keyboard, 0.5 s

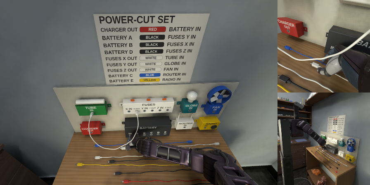R -64 675 380, -50 86 -3, -5 0 100, 12, tips 13 22 104, 13 57 106, 5 37 62, -9 34 55, -18 33 50. Base. Head -8 38. Camera 1518, 0 61 79, 100 0 0

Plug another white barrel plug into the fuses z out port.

> w2 x1
